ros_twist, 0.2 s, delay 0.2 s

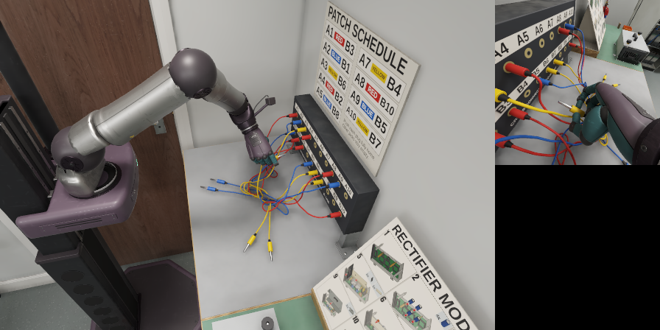R 593 96 121, 45 7 -89, 0 -100 -8, 1, tips 19 36 105, 21 58 108, 6 45 63, -10 43 56, -22 42 51. Base. Camera 346 -642 836, 15 71 -69, 98 -22 -1

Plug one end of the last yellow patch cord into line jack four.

twist: {linear: {x: 0.039, y: 0.001, z: -0.003}, angular: {x: 0.00, y: 0.00, z: 0.00}}
gripper: {position: 0.000}
thumb: {thumb_x: -0.012, thumb_y: 0.004, thumb_z: -0.001}
index: {index_x: 0.005, index_y: -0.010, index_z: -0.005}
middle: {middle_x: 0.000, middle_y: 0.000, middle_z: 0.000}
ring: {ring_x: 0.000, ring_y: 0.000, ring_z: 0.000}
little: {little_x: 0.000, little_y: 0.000, little_z: 0.000}
cmd_vel: {linear: {x: 0.000, y: 0.000}, angular: {z: 0.00}}
